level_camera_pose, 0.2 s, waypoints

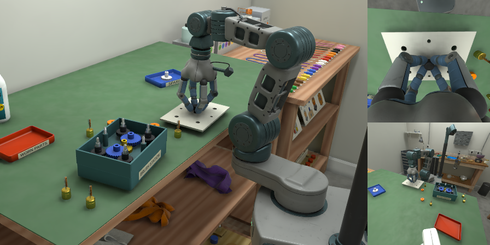R 68 551 1255, -1 100 0, -96 -1 -28, 18, tips 0 -18 157, 19 0 157, 0 19 157, -18 0 157. Base. Camera 1653, 2 44 90, 100 -5 0
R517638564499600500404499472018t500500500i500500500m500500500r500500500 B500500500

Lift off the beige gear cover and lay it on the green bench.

R517642564500600500404500473004t500519489i471500483m500471482r530500481
